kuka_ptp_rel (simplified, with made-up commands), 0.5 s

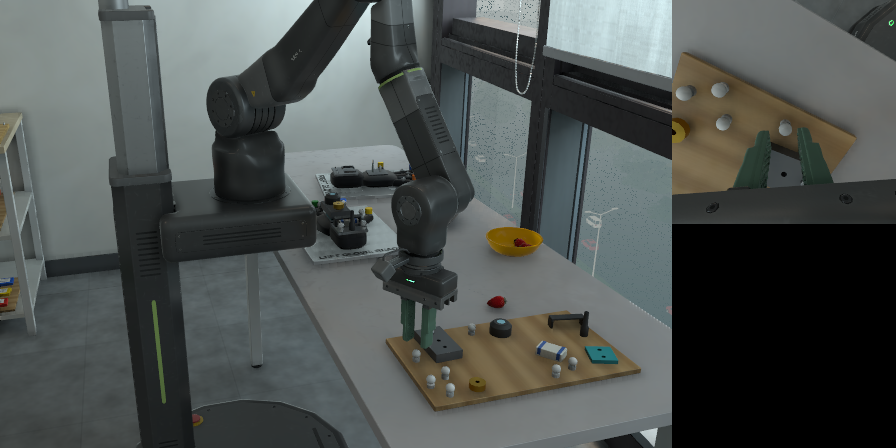R joints 61 60 88 0 32 -93, 245 -464 57, 0 0 -100, -54 84 0, 25. Torso joints 525. Base. Camera -165 -1411 637, 26 90 -35, 96 -28 0

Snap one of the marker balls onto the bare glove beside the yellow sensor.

PTP_REL {A1 -0.08, A2 1.45, A3 -0.17, A4 0.01, A5 -1.27, A6 0.07}
